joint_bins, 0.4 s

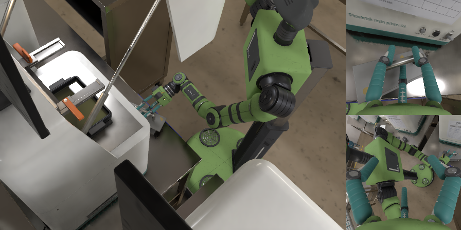R joints 113 56 -54 94 -26 98 -22, 306 -151 711, -20 78 -59, 98 18 -9, 102. L joints 26 -8 -64 58 -45 -90 -33, 526 53 94, 72 56 -40, 66 -41 63, 41. Torso joints 875. Camera 489 849 1538, -6 -48 -87, -100 -3 9

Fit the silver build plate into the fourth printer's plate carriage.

128 128 128 128 128 128 128 255 128 129 128 133 128 126 125 0 128
